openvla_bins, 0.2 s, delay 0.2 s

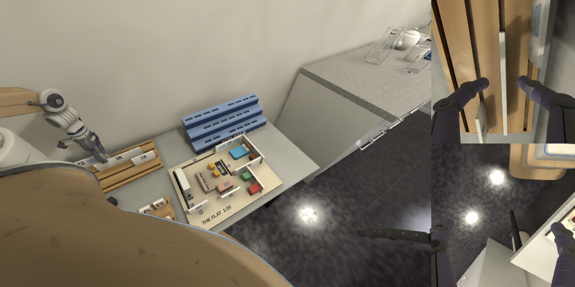R 393 226 308, 0 62 78, -88 -37 30, 126, tips 0 -74 146, 0 74 147. L -503 56 674, 0 62 78, -51 -68 54, 37, tips 0 27 146, 0 -27 146. Base. Head 29 52. Camera 662, 0 -62 -79

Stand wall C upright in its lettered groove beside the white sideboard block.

128 128 128 128 128 128 255 128 128 128 128 128 128 138 126 134 130 129 129 53 128 128 128 128 128 128 128 128 128 128 128
